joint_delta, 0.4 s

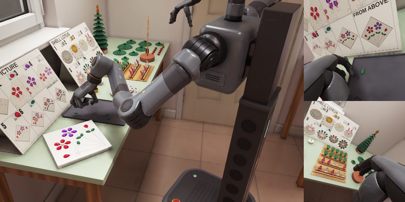R joints 69 131 -55 130 -71 56 -155, 419 -298 1096, 0 1 -100, 100 0 0, 96, tips 17 -13 122, 29 106 123, 6 107 125, -18 107 121. L joints 23 47 -34 106 21 -100 99, 565 304 804, -4 -11 -99, -49 -86 12, 27, tips 17 -16 109, 27 -75 110, 6 -44 75, -13 -40 67. Torso joints 601. Camera -252 1021 1455, 46 -73 -50, -83 -55 3

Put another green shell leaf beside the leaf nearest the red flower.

Rt500500500 L534459489419459474580482t500487499i498512500m500500500r500500500
